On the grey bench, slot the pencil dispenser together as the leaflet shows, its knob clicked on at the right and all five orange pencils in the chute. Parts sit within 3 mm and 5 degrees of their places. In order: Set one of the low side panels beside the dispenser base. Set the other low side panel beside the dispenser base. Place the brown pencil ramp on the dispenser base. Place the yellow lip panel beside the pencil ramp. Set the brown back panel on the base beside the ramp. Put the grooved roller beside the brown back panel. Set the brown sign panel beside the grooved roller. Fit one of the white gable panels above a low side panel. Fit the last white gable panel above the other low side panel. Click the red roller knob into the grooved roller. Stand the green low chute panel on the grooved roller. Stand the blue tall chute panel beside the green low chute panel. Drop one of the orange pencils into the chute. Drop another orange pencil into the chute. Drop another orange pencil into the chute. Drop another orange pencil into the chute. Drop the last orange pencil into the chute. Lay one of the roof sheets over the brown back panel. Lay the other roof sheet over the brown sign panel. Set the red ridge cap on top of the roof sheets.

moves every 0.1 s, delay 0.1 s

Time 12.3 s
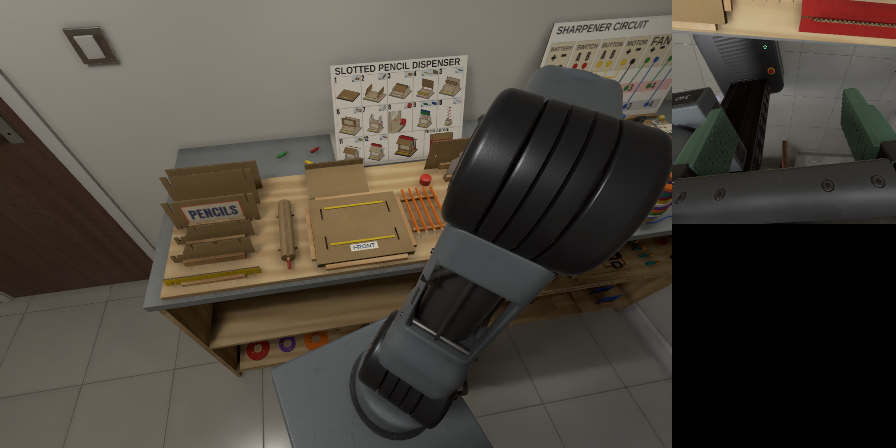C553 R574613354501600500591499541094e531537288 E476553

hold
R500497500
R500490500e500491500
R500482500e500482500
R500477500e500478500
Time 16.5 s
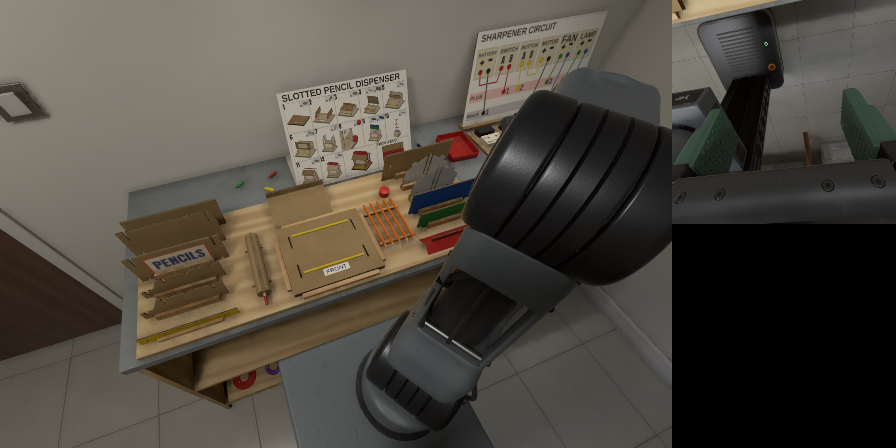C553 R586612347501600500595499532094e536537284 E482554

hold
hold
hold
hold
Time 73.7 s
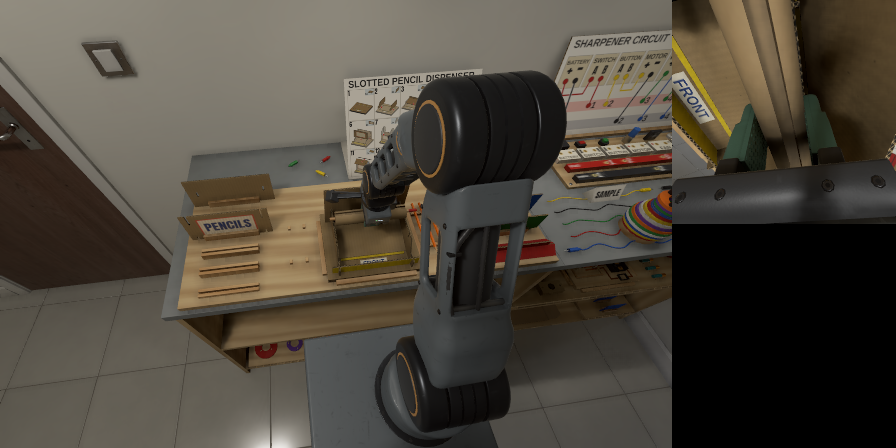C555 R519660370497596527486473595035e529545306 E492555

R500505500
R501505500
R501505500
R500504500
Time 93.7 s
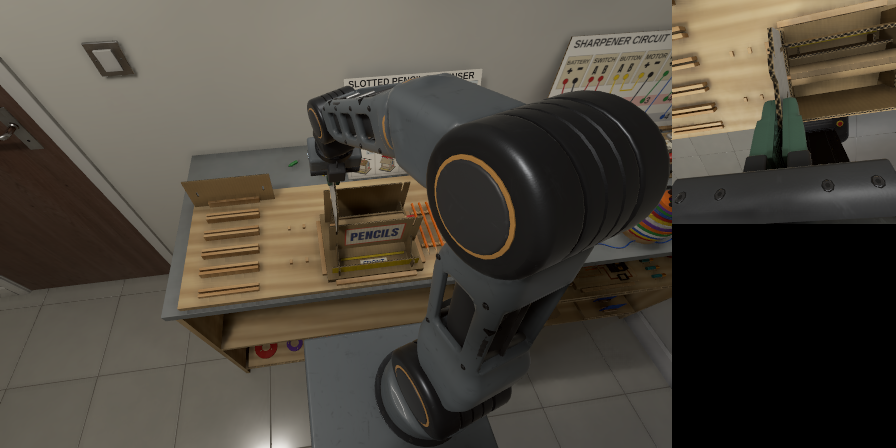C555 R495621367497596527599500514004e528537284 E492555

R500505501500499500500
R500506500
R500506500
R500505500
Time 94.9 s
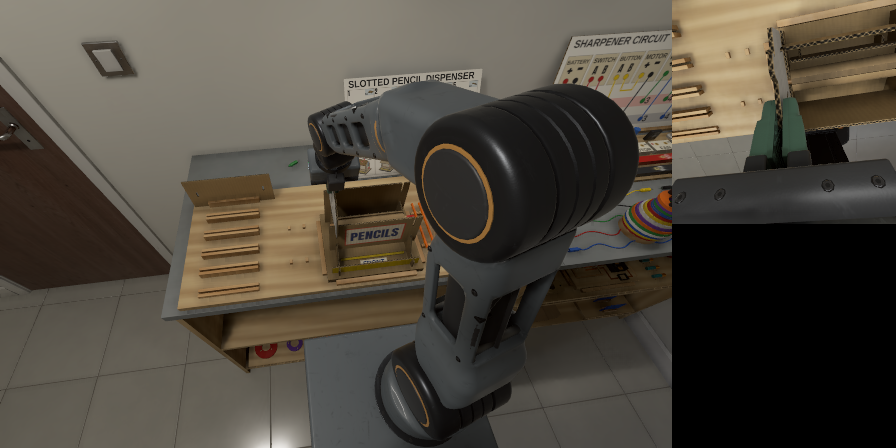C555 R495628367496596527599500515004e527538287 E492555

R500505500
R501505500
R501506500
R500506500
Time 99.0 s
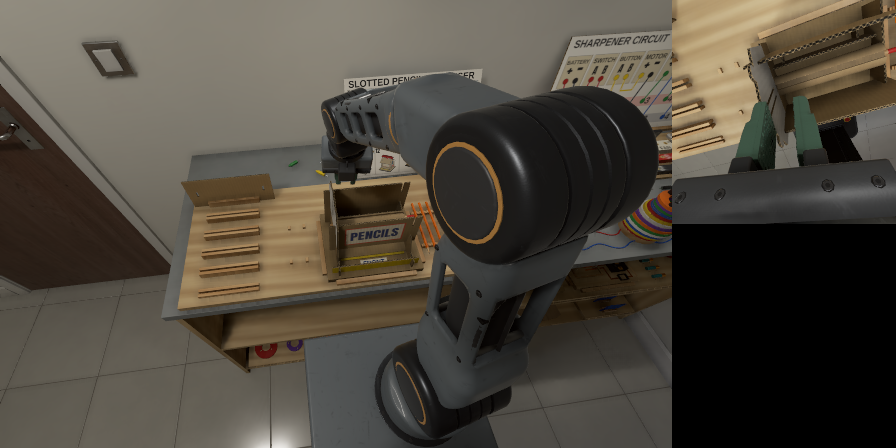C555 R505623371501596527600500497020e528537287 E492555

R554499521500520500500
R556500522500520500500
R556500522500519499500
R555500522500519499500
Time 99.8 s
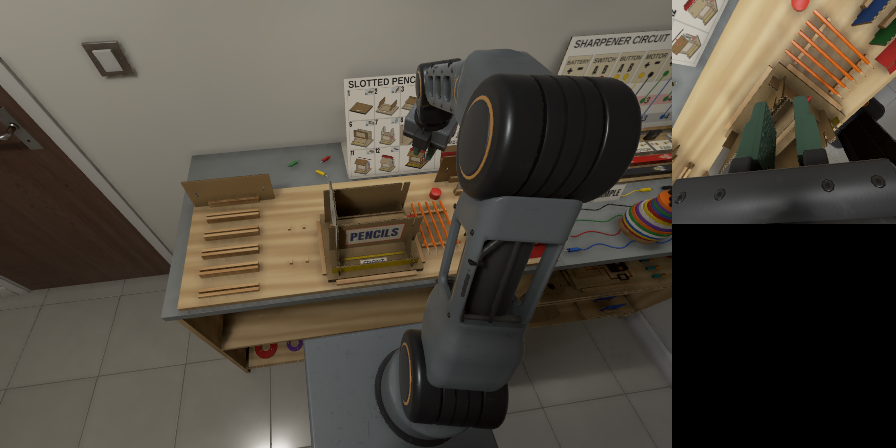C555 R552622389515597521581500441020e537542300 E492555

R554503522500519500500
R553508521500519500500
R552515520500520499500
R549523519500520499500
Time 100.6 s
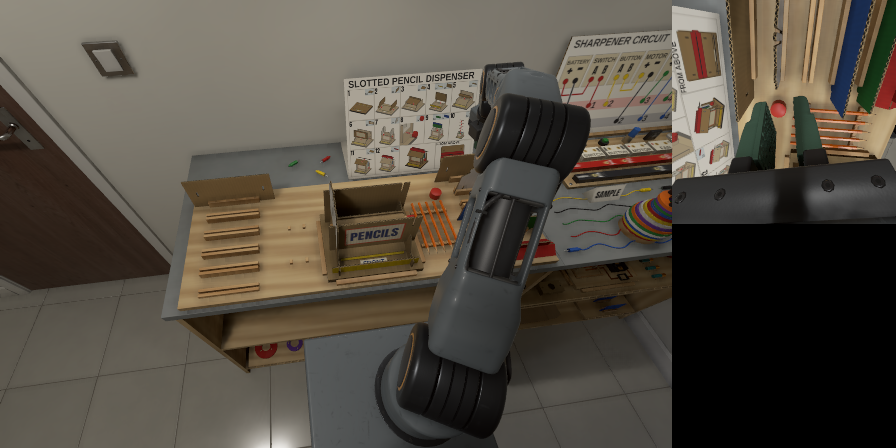C555 R596636407525596509534500406020e554562325 E492555

R534526514500514500500
R524519510501510499500
R513511505501506499500
R505505502
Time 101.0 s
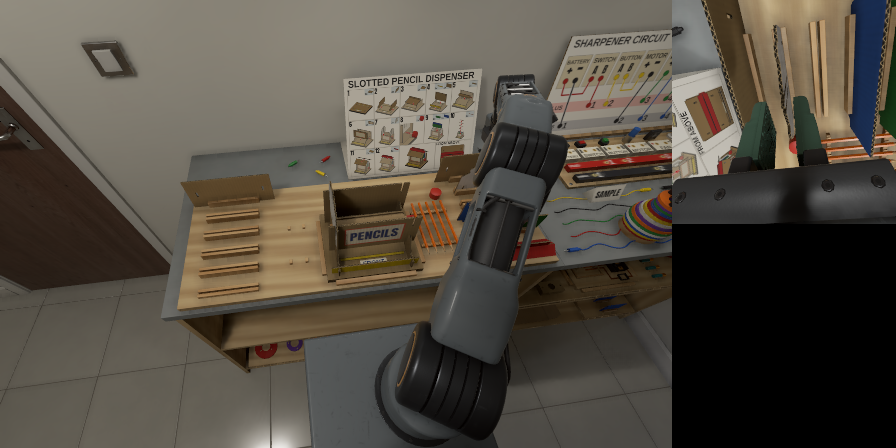C555 R608645412526596504515500401020e562579333 E492555

hold
hold
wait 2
R500504501
R500508501
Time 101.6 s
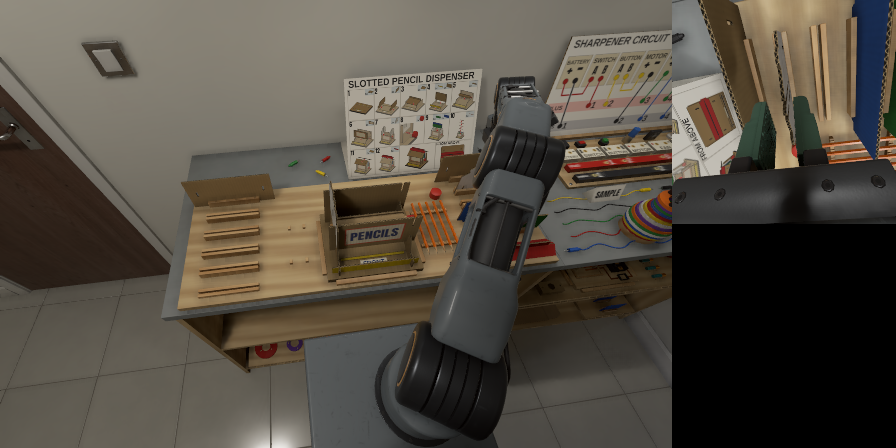C555 R609646412527596504514500401020e563581334 E492555

R500515501
R500520500
R499522500
R500519500500500500480
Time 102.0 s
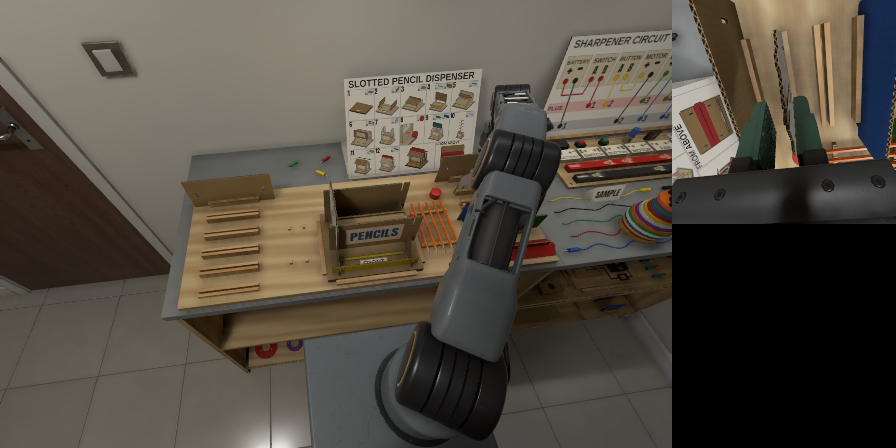C555 R609652413527596504514500401020e564584335 E492555

R500514500
R500509500
R500504500
hold
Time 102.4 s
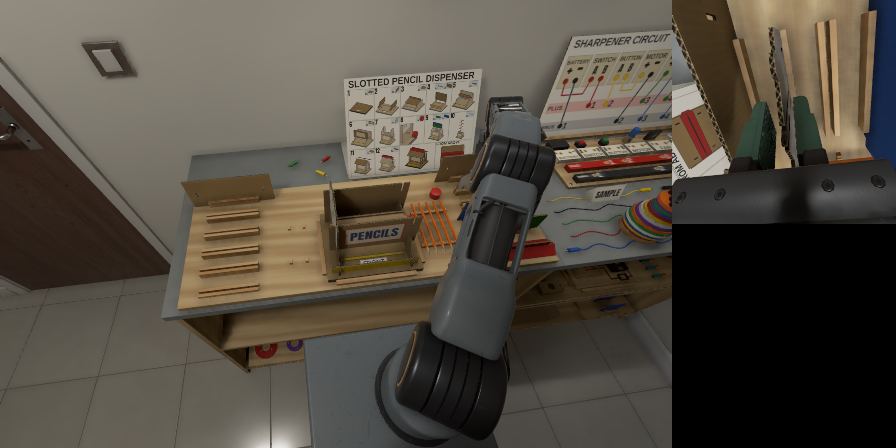C555 R609659413527596504514500401017e564587336 E492555

hold
hold
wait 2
R500496500
R500490500
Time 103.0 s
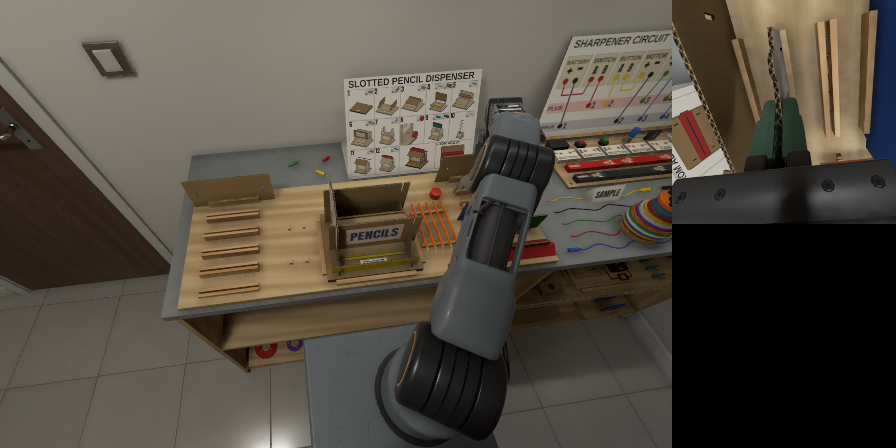C555 R609659413527596504514500401004e564587336 E492555

R500480500
R500470500
R500459500
R500451500
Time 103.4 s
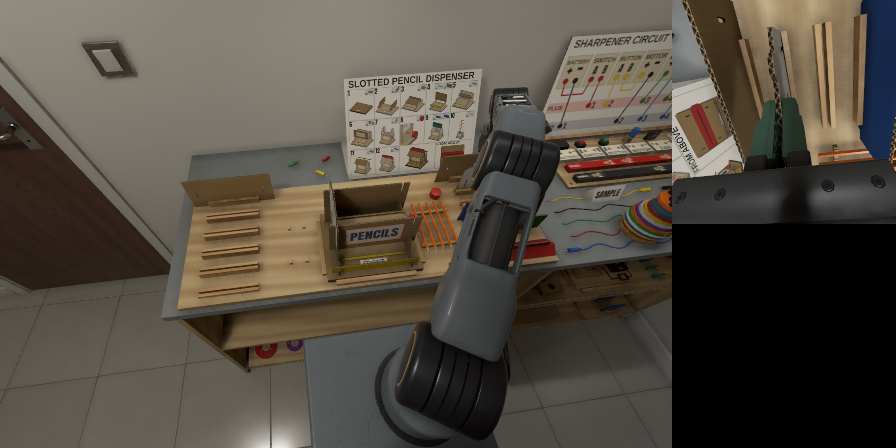C555 R609651413527596504514501401004e564583335 E492555

R499447499
R496448498500498500500
R489457494500493500500
R481467489499487500500
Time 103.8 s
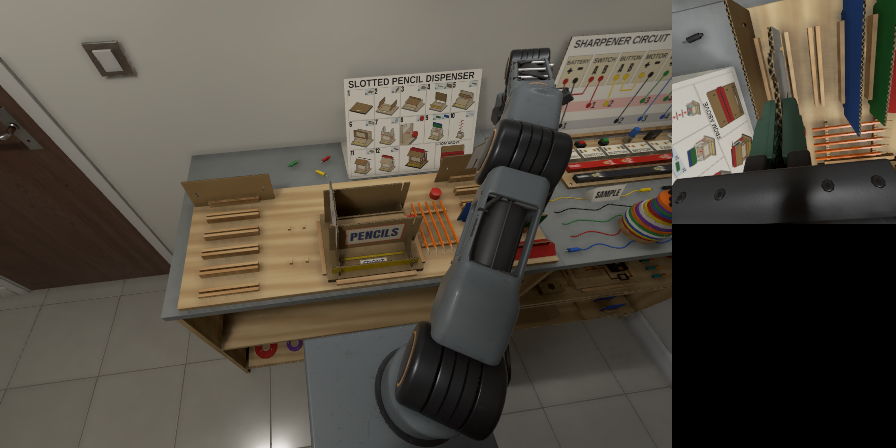C555 R608629412527596505515501401004e562576332 E492555

R470480483499480500500
R462491479500475500500
R458497477500472500500
R458499476500471500500
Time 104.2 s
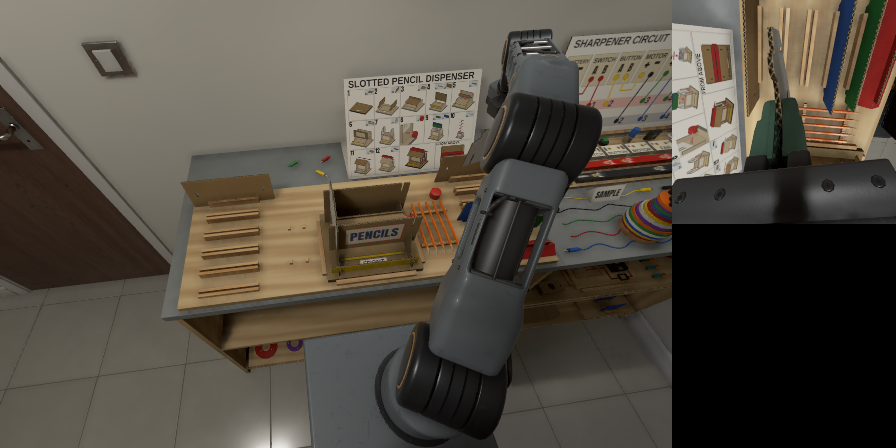C555 R596619405525596512542500409004e555559321 E492555

R458499476499472501500
R457499476499472501500
R456499475499471500500
R457499475499471500500
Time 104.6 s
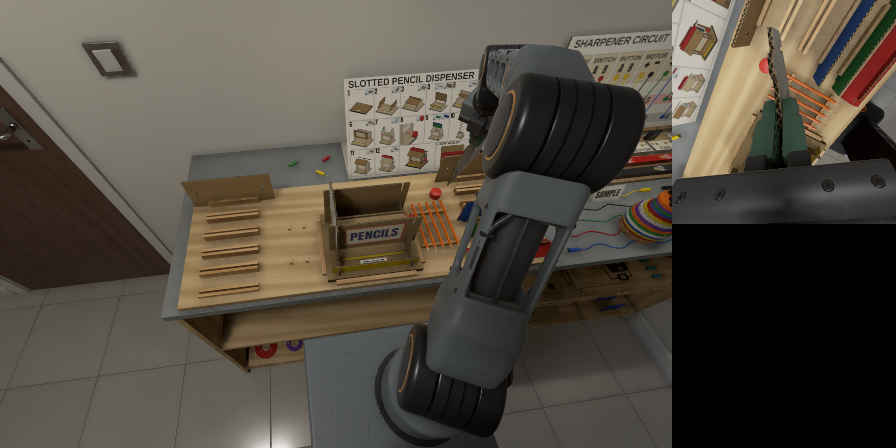C555 R578619394518596521577500436004e546546307 E492555

R457499476500471501500
R457500476500471501500
R457500475499472500500
R458500476499473500500
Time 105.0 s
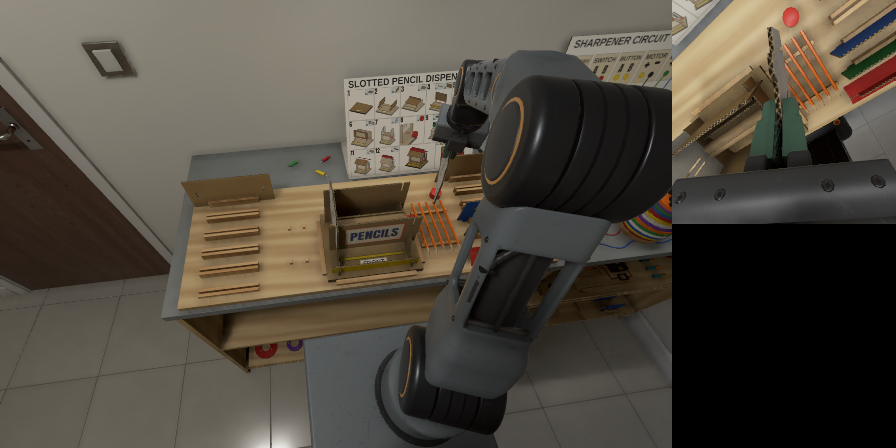C555 R559619383508596527597499475004e540539294 E492555

R464502480499477501500
R474504486499482501500
R485505492500489501500
R492505496500495500500
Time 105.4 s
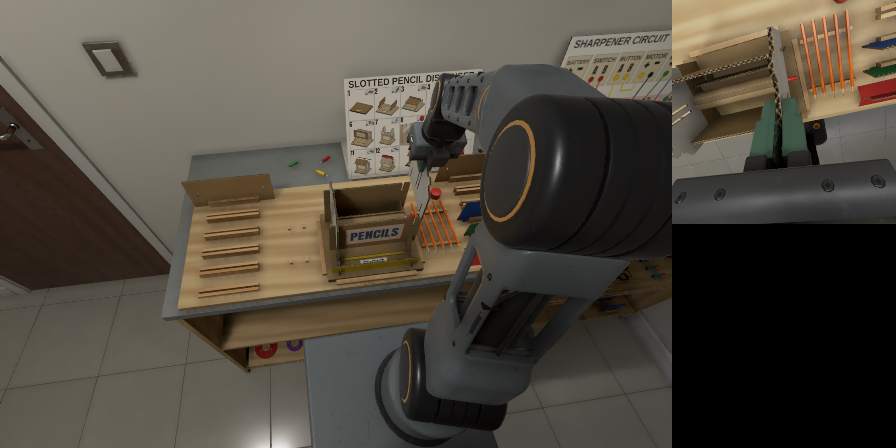C555 R544620374499596527600499510004e537537285 E492555

hold
hold
hold
hold
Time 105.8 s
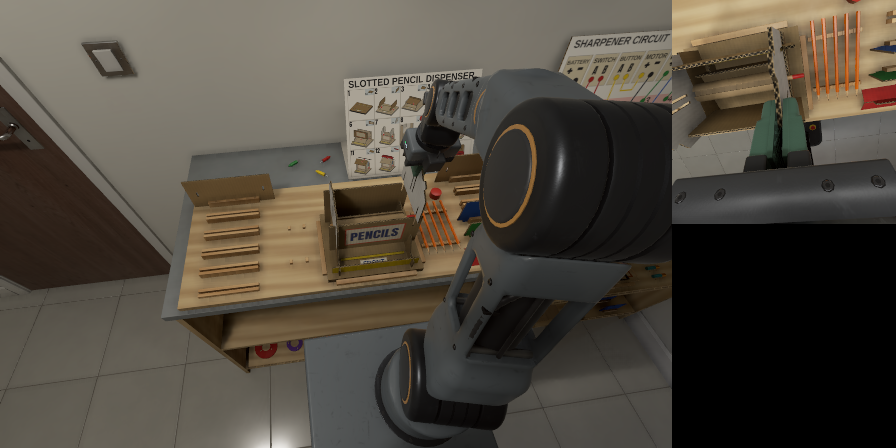C555 R542621373497596527599499514004e536537285 E492555

hold
R500502500
R500504500500500501500
R500505500
R501505500
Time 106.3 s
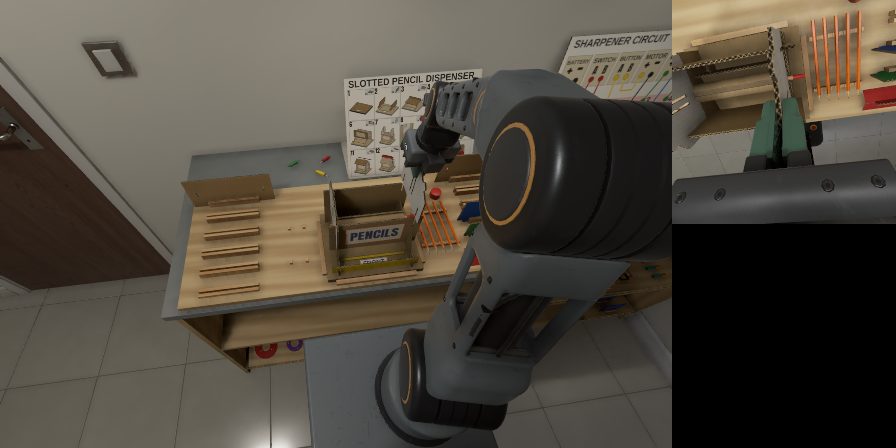C555 R542622373497596527599500514004e536537285 E492555

R500505500
R500505500
R500506500
R500506500
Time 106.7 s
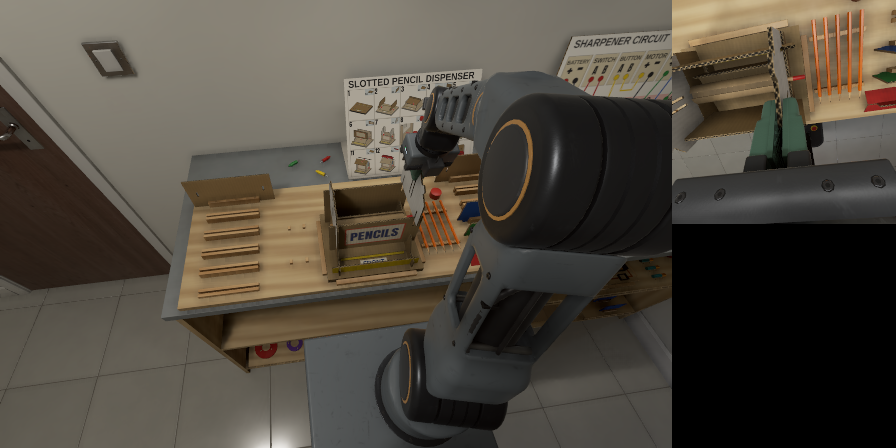C555 R542624373497596527599500514004e537537286 E492555

R500505501
R500505501
R500505500
R500505499
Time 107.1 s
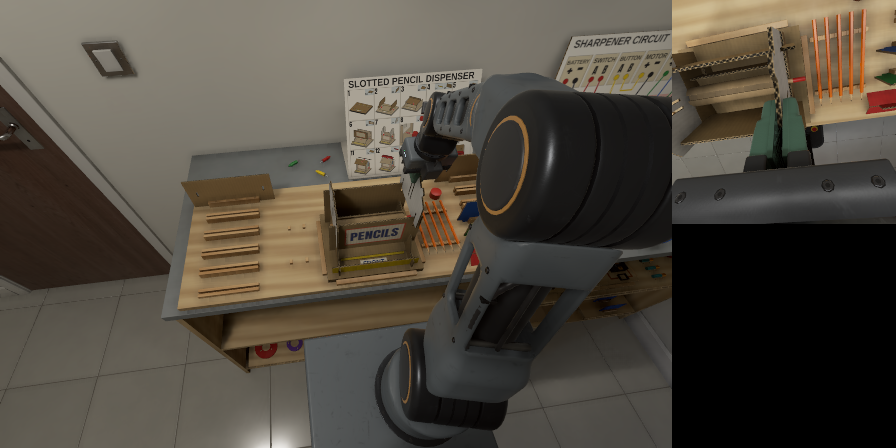C555 R542627374496596527599500514004e537537288 E492555

R500506500
R500506500
R500506500
R500505500
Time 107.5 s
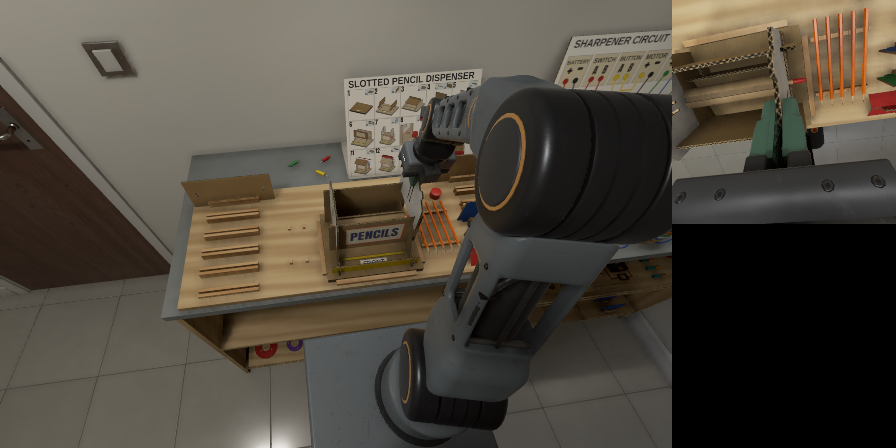C555 R542629373496596527599500514004e537538289 E492555

R500505500
R500505500
R500505500
R500506500
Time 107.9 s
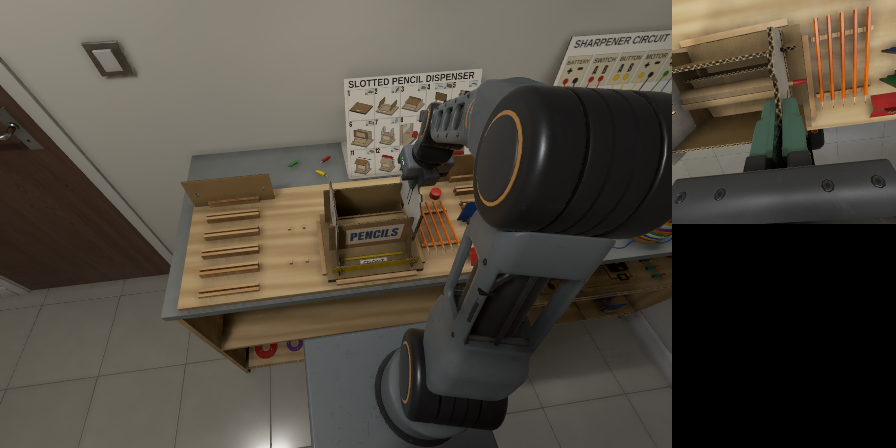C555 R542632374496596527599500514004e537538290 E492555

R500506500
R501506500
R501505500
R500505500
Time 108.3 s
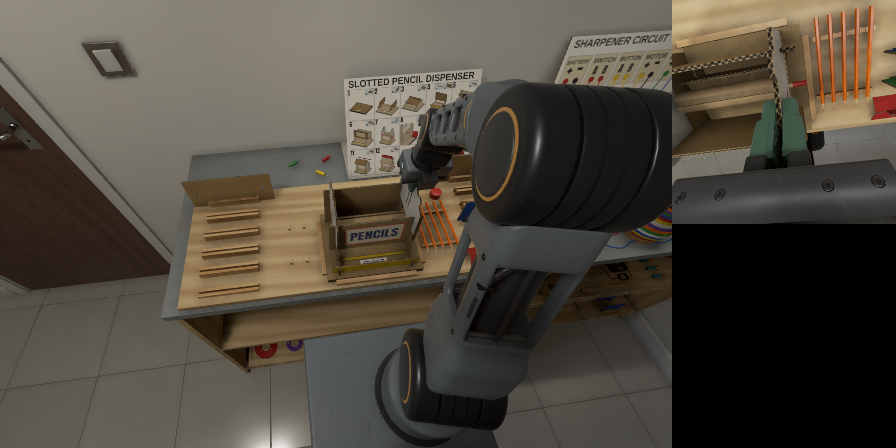C555 R542634374496596527599500514004e537539291 E492555

R500505500
R500506500
R500506500
R500505500
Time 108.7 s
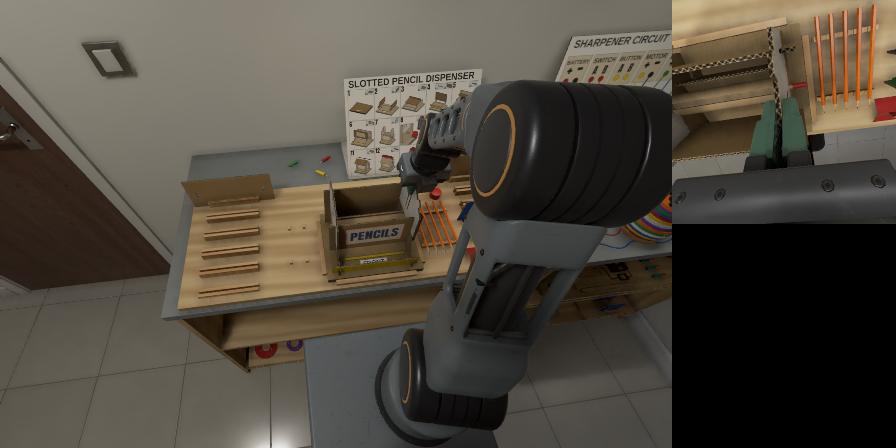C555 R542637374496596527599500514004e537539293 E492555

R500505500
R500505500
R500505500
R500504500
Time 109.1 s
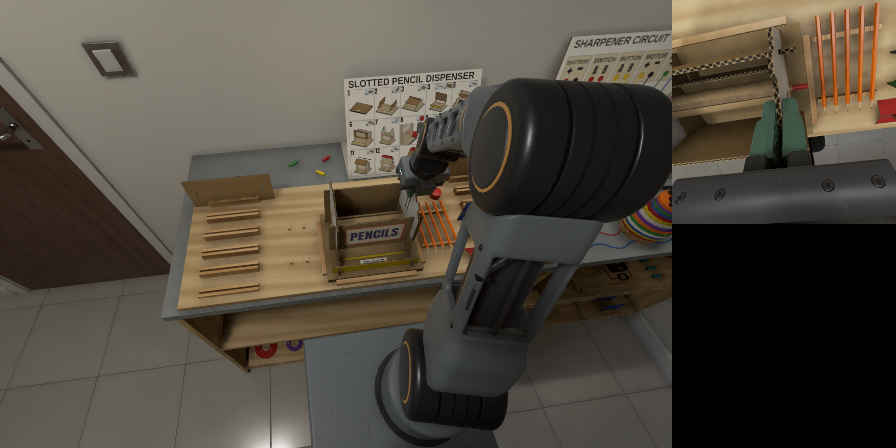C555 R542639374496596527599500514004e537539294 E492555

hold
hold
R500500500
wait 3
R500500500500500500510
R500501500
hold
hold
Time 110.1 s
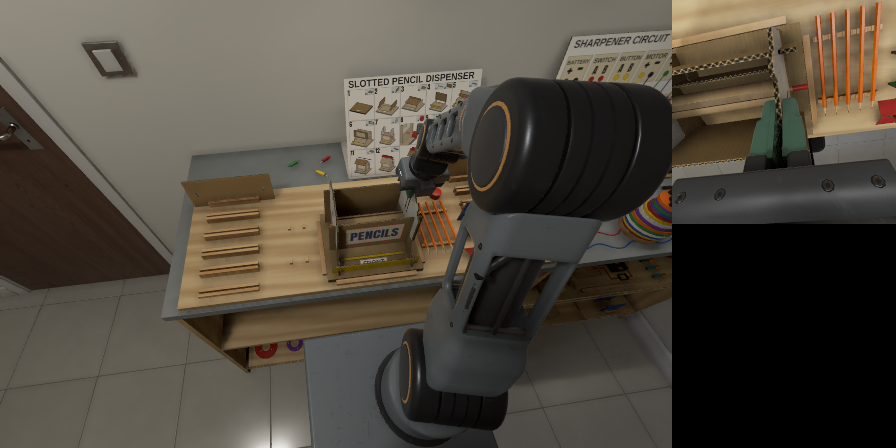C555 R542640374496596527599500514004e537540295 E492555

R500501500
hold
R500498500
R500495500
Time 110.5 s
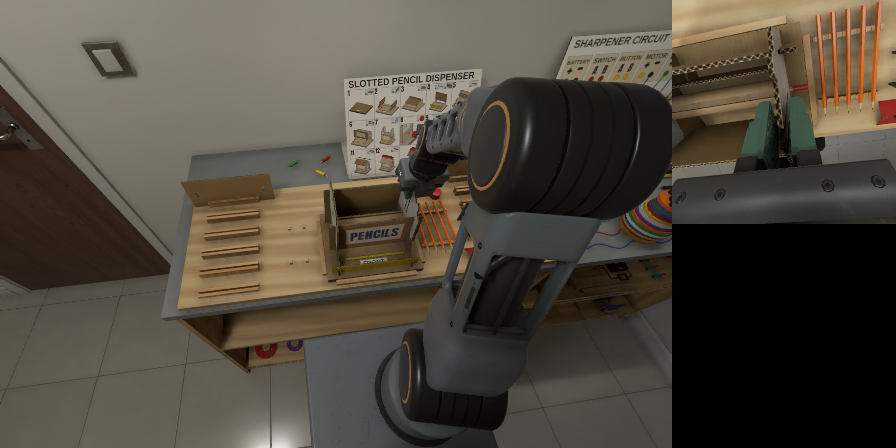C555 R542640374496596527599500514014e537540295 E492555

R500489500
R501482501
R504477504500500500540
R510476511
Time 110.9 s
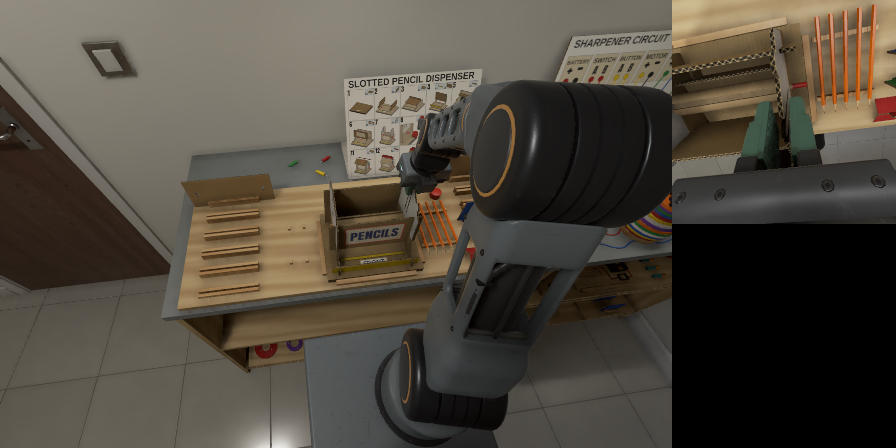C555 R542635374496596527599500514014e537539292 E492555

R518478521501499500500
R527484531502499500500
R532491537503498501500
R534498539505497501500
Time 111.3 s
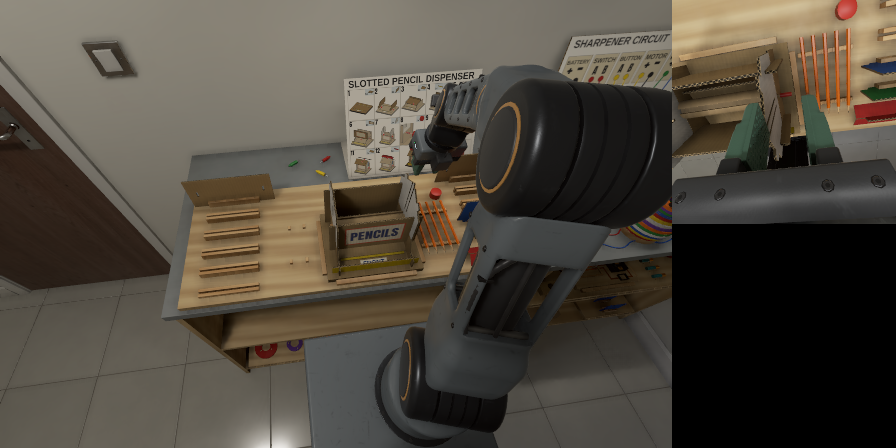C555 R550626382496596528599499515037e539540295 E492555

R532508537508497501500
R527521532509497502500
R521533525509496502500
R516545520509496501500
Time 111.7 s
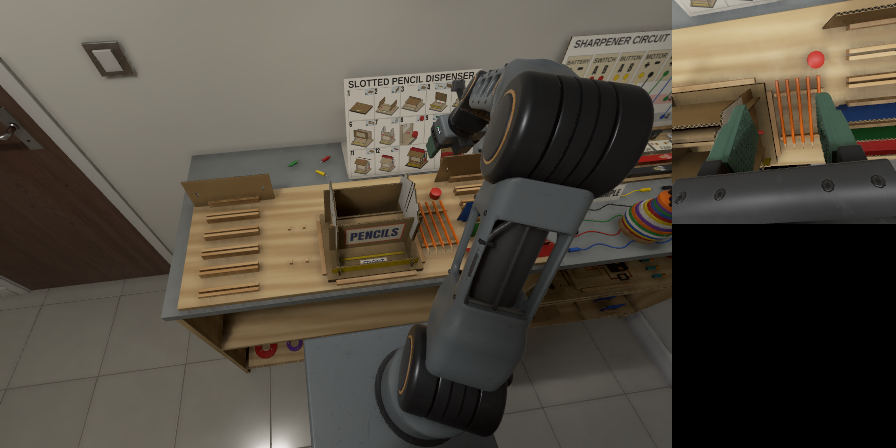C555 R563629398492593536598501520054e546546307 E492555

R512551515509496501500
R510553513509496502500
R510553512509496502500
R510549511508497501500
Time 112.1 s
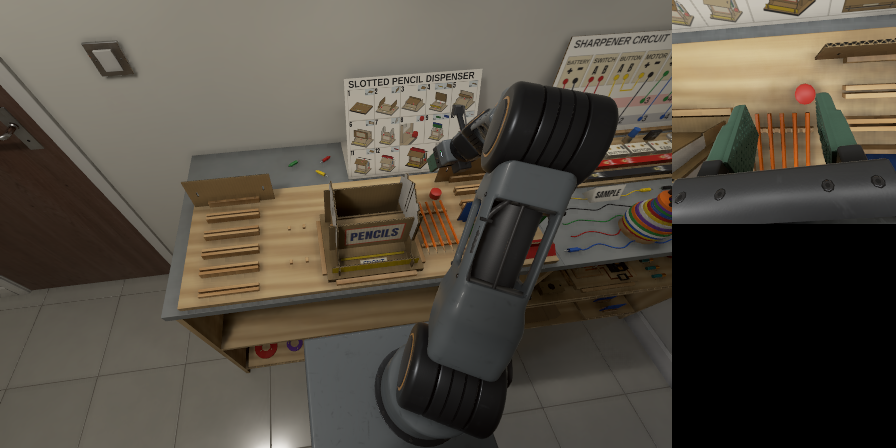C555 R568650406486587547596501527054e553556319 E492555

R508541509507497501500
R505529506505498501500
R504516504503499500500
R501507501
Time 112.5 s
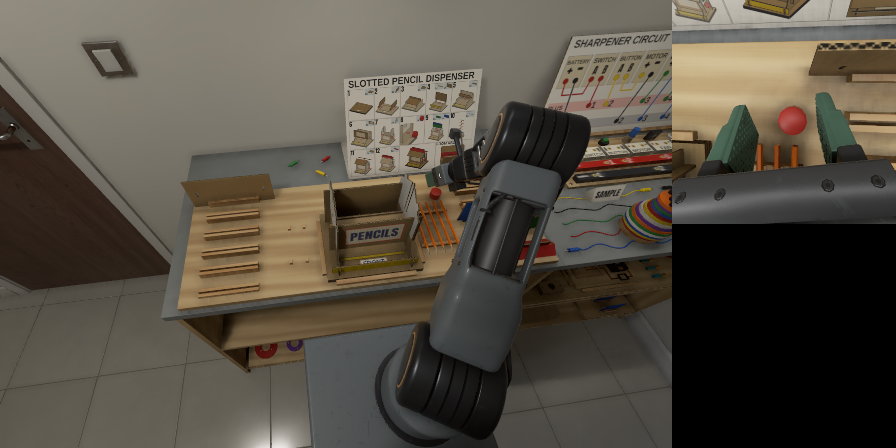C555 R572667410482581555595500531054e559567327 E492555

hold
hold
R500500500
R500502500
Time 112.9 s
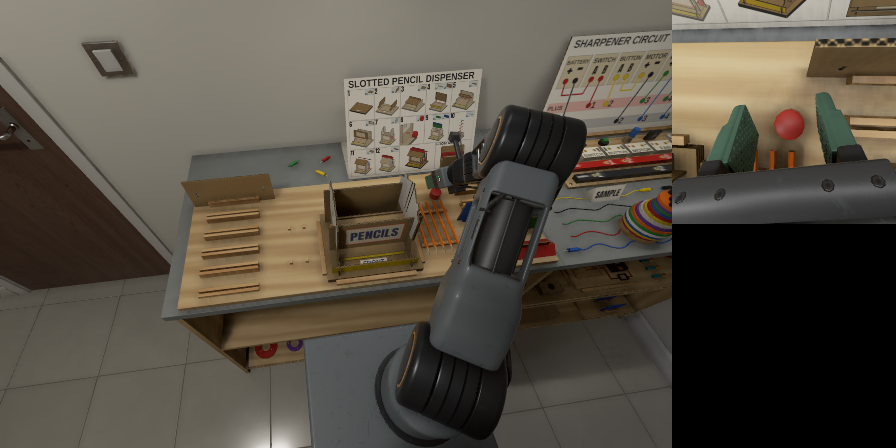C555 R572669411482581556595499532054e559569328 E492555

R500507500
R500512500
R499518501501500500500
R499521500501500500460
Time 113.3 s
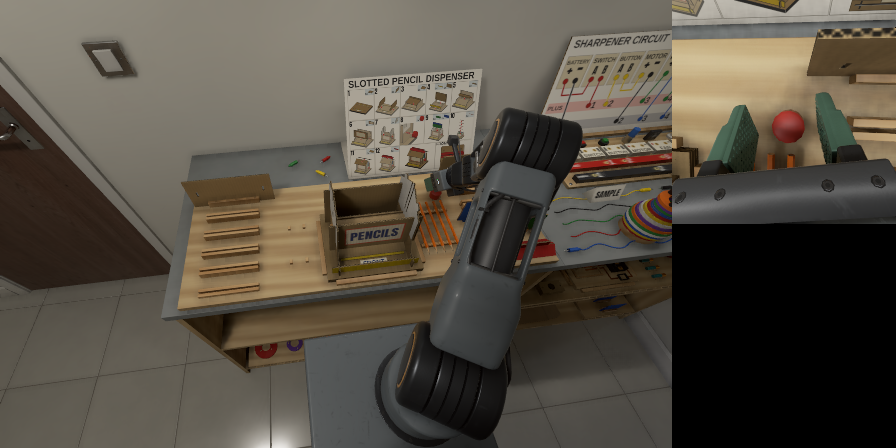C555 R572672411482581556595499532054e560570329 E492555

R500516500500500500460
R500509500500500500460
R500504500
R500501500500500500460
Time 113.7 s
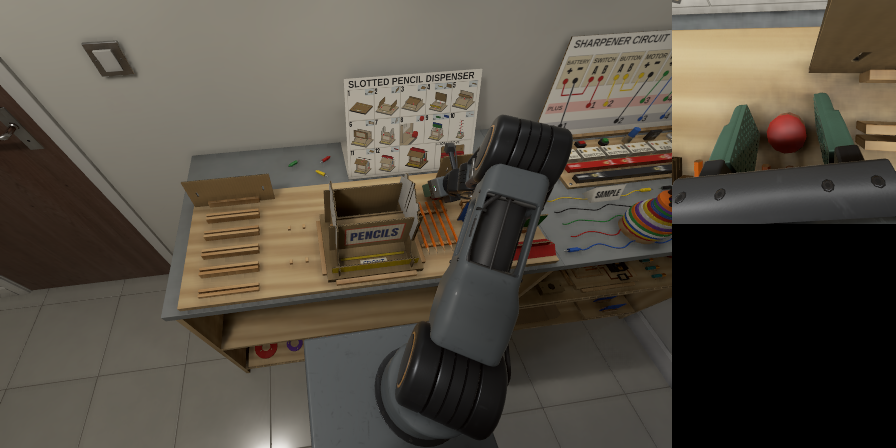C555 R572679411482580557595499532047e561575332 E492555

R500500500500500500460
R500500500500500500466
hold
hold
R500496499
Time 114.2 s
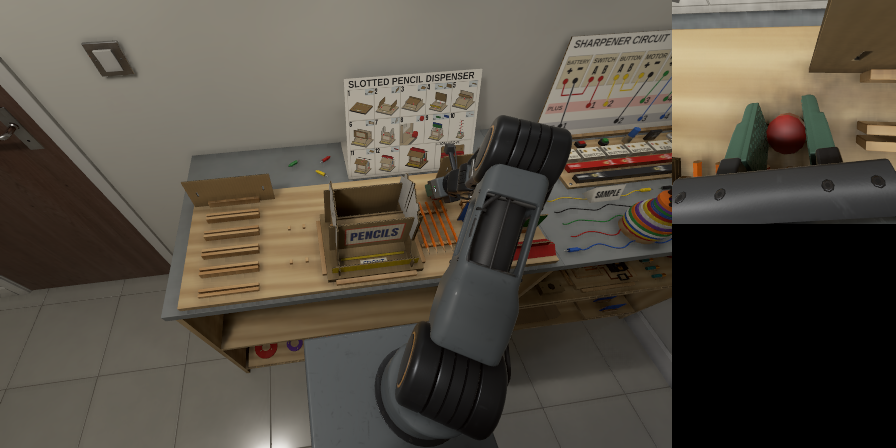C555 R572679411482580557595499532033e561575332 E492555

R500491499499501501500
R498485497497503505500
R496481494494505509500
R495479490490507513500
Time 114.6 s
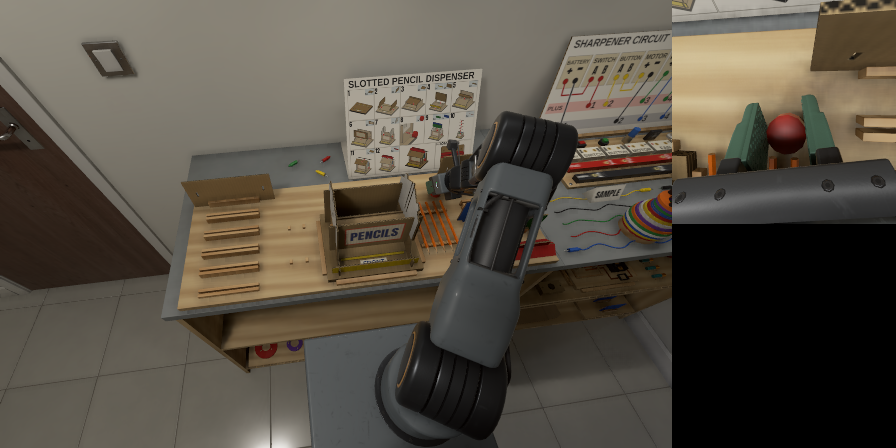C555 R572674410479581555596505529033e560573331 E492555

R493479486487510517500
R492479484485512519500
R492480483485512520500
R491483482485512521500
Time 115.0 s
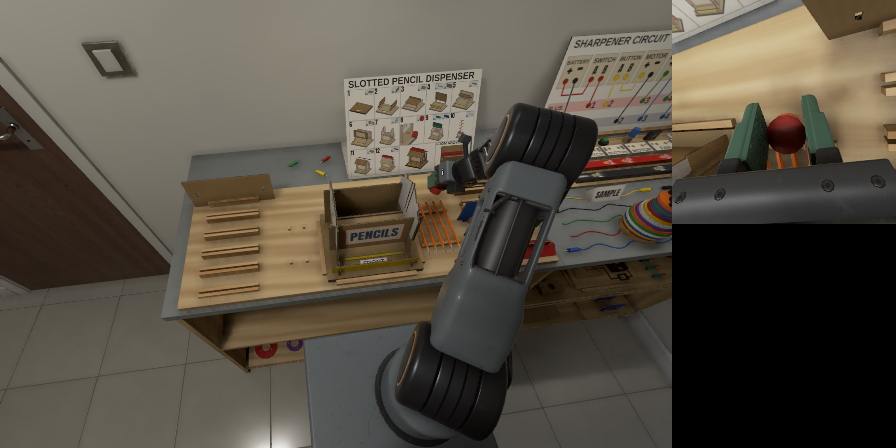C555 R568665404466584542594533510033e560567326 E492555

R490486481484512521500
R489491478484512521500
R487495476485512522500
R487498475485512521500
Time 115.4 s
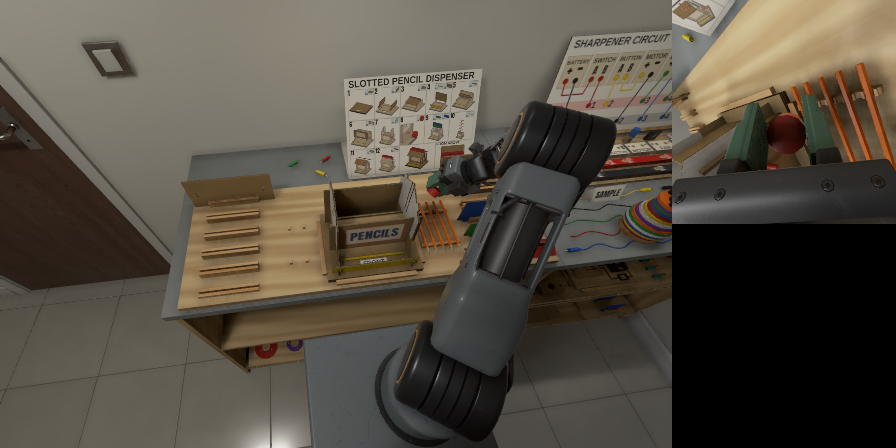C555 R564660394447579531579559482033e562564323 E492555

R487498476485512521500
R487499476485512521500
R488502477484512521500
R490506481484512521500
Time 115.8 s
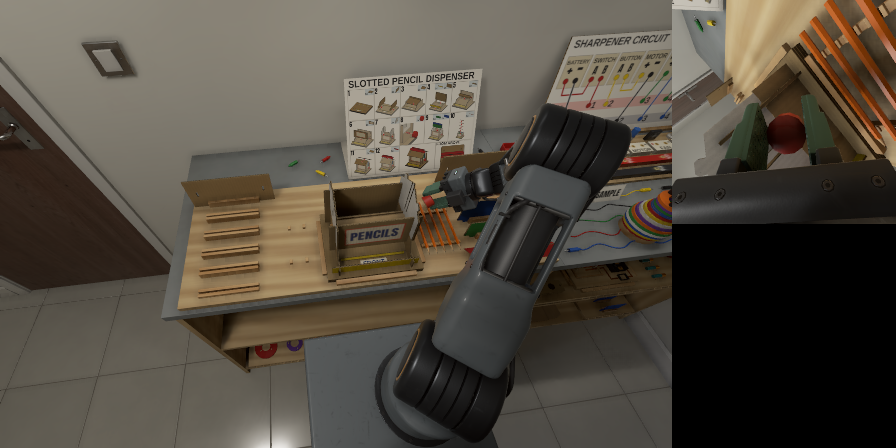C555 R559659384429566525552572455033e565564322 E492555

R491511484485512520500
R493514488487511518500
R494515492489510516500
R496511496492507511500
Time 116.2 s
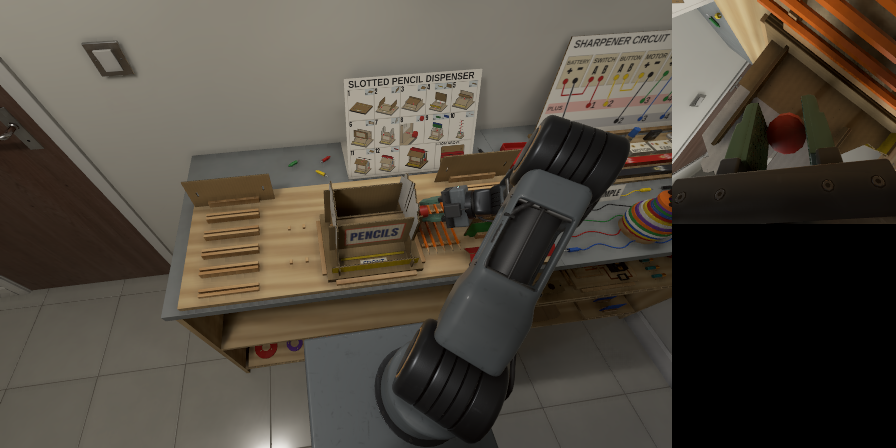C555 R555664377417549526521571432033e570570324 E492555

R497507497495503506500
R498503499498501503500
hold
R500500500
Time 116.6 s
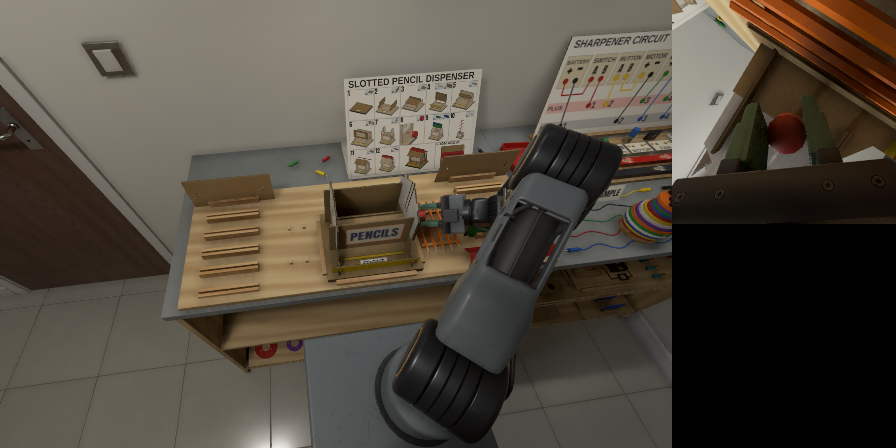C555 R554667377414543527511567427033e572574325 E492555

hold
hold
R498499501
R496498501
R495498500500499499500
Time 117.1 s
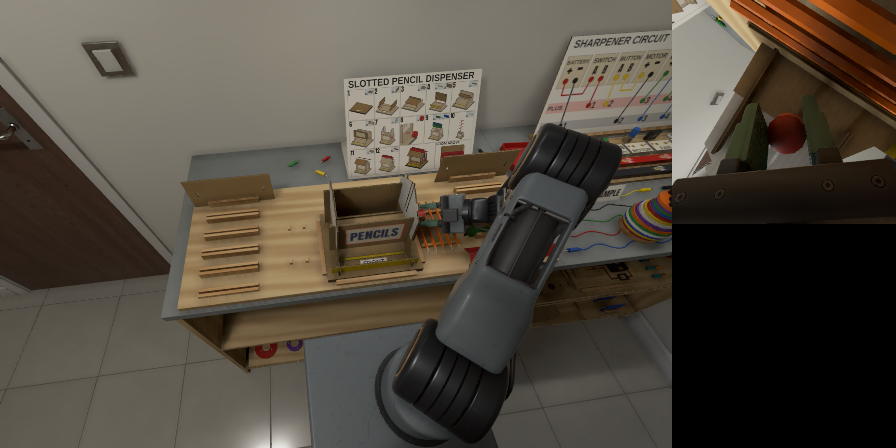C555 R553667377414544527511567427033e572574325 E492555

R495499499
R497500499500500500500
R499500498
R499501498
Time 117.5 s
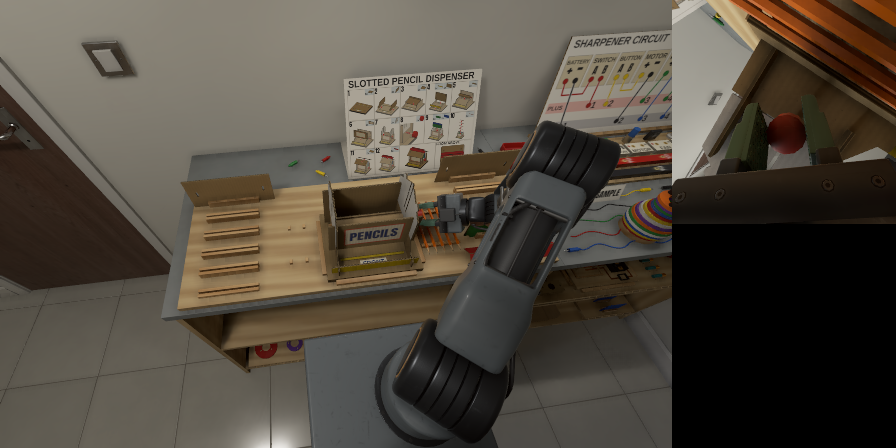C555 R552666376414544526512567427033e571573326 E492555

R499502500
R498502501
R498500502
R498500501
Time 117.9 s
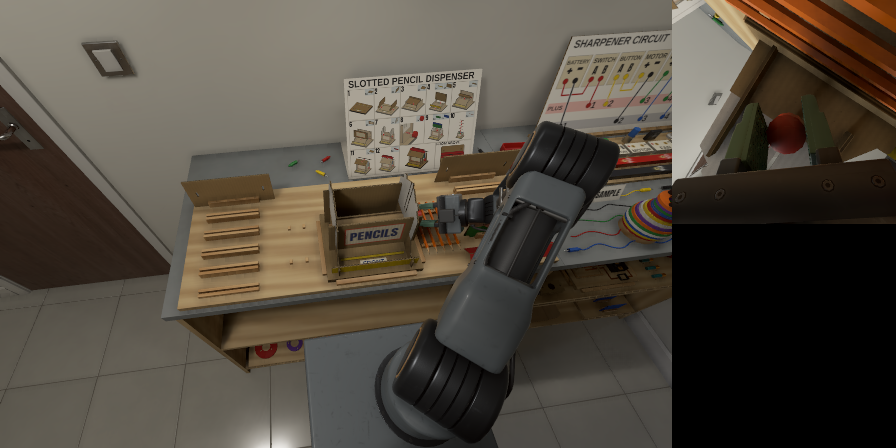C555 R551667376414544526512567427033e571574326 E492555

R497499499
R496499498
R495500499
R495500500
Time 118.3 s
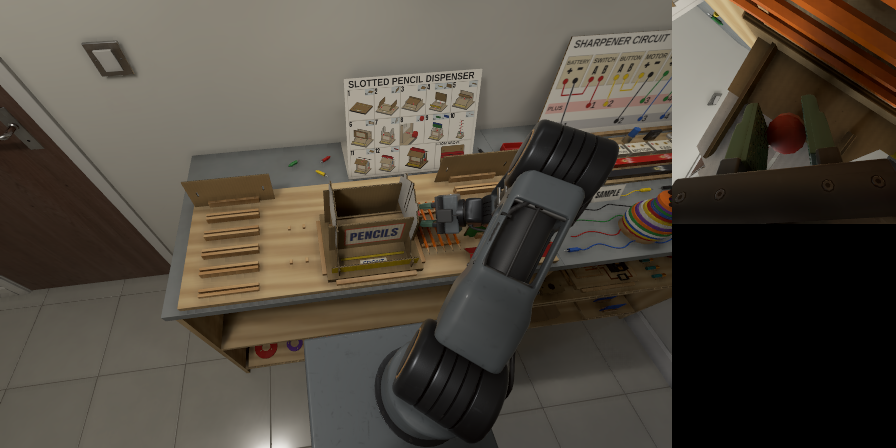C555 R550667376414544526512567427033e570573326 E492555

R495500500
R496499499
hold
R500500500
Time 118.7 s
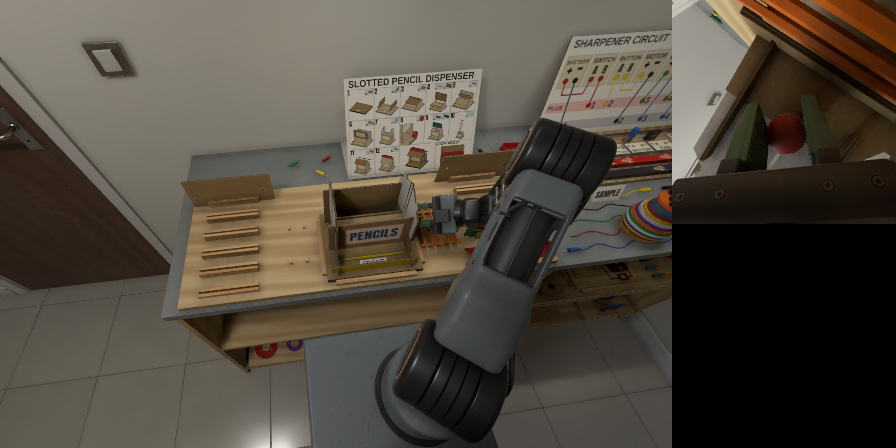C555 R548666376414544527512567427033e569572326 E492555

R503501500
R505501500
R504500500
hold
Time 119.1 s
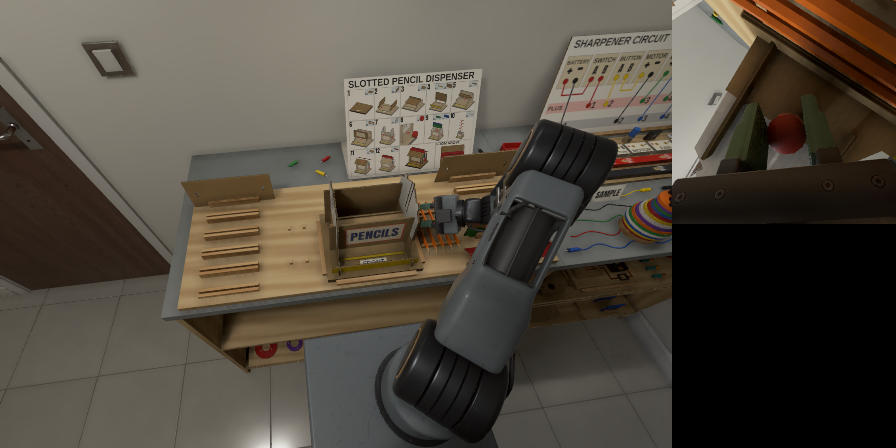C555 R550667376414544527512567427033e570573326 E492555

R499500500
R498500500
hold
hold
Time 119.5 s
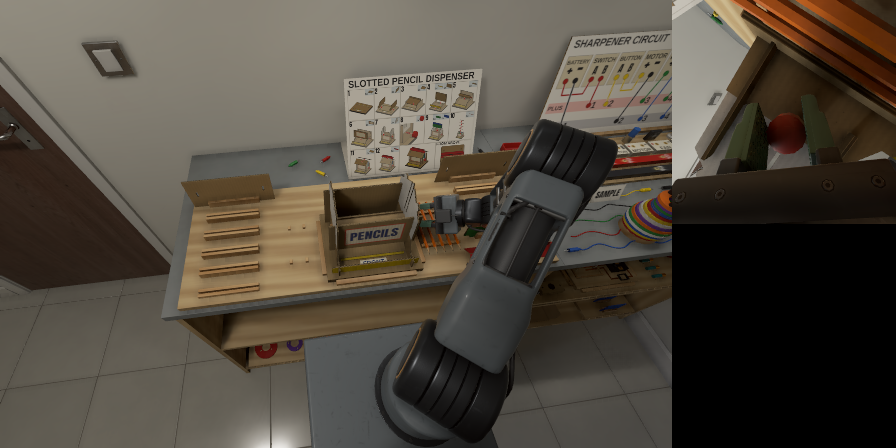C555 R549667376414544527512567427033e570573326 E492555

hold
R500500500500500500512
hold
hold
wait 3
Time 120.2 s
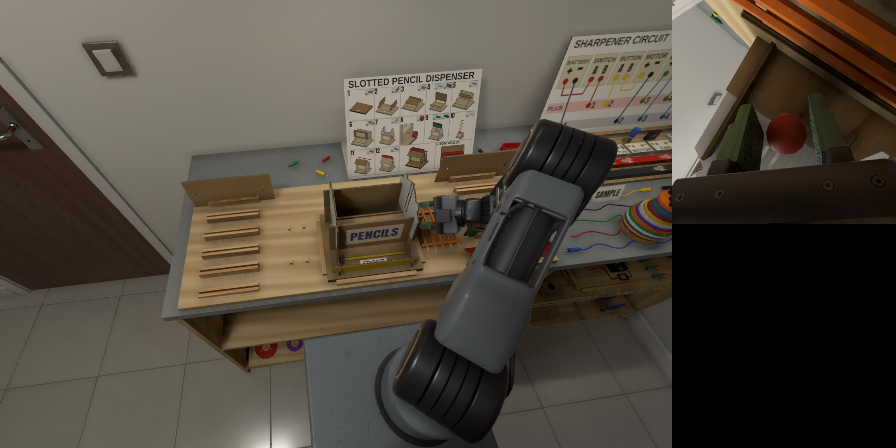C555 R549667376414544527512567427045e570573326 E492555

R502499500
R506498501
R514495502500500498476
R523491502498501496500
